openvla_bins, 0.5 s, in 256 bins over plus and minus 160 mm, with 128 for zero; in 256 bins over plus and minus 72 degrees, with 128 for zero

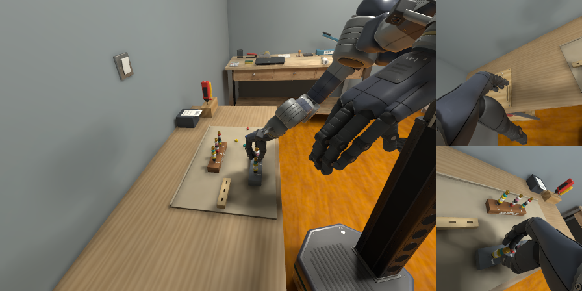R 141 44 784, 8 84 54, -63 -38 68, 17, tips 15 31 125, 24 63 126, 6 62 125, -10 40 62, -21 39 55. L 204 7 315, 8 83 55, 98 -15 8, 96, tips 15 12 123, 21 -106 124, 4 -106 125, -13 -107 122, -28 -104 102. Base. Camera 1402, -8 -83 -55

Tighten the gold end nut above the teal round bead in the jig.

129 129 129 123 68 86 45 128 128 128 128 128 128 128 128 128 128 128 130 128 128 130 128 128 128 128 128 128 255 128 128 128 128 128 128 128 128 128 128 128 128 128 128 128 128 128 128
